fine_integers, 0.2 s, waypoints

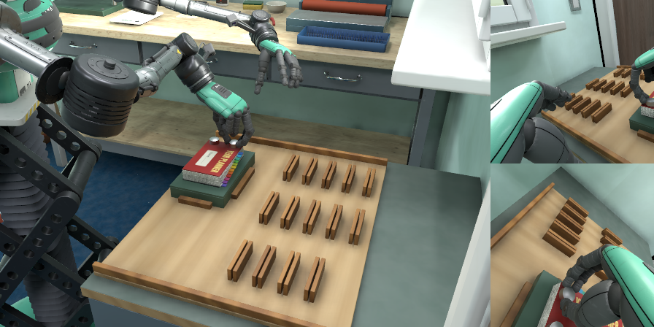R 470 -49 85, 3 -1 -100, 90 -43 3, 13, tips 15 34 123, 23 62 124, 7 63 124, -10 43 56, -22 42 51. L 573 129 137, -14 -61 -78, -55 71 -45, 96, tips 15 12 123, 21 -106 124, 4 -106 125, -13 -107 122, -28 -104 102. Base. Camera 446 -974 580, 5 86 -52, 100 -6 0
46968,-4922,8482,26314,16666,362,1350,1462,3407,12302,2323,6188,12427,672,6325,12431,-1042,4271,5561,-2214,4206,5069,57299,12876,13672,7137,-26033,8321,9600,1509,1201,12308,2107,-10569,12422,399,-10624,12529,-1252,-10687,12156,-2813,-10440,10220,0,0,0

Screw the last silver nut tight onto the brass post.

47082,-4977,8439,29065,11002,157,20,1670,5252,11688,2223,5396,12224,562,5394,12128,-1064,4295,5543,-2162,4183,5093,57316,12855,13671,7142,-26033,8319,9600,1509,1201,12308,2107,-10569,12422,399,-10624,12529,-1252,-10687,12155,-2814,-10440,10220,4,0,-1
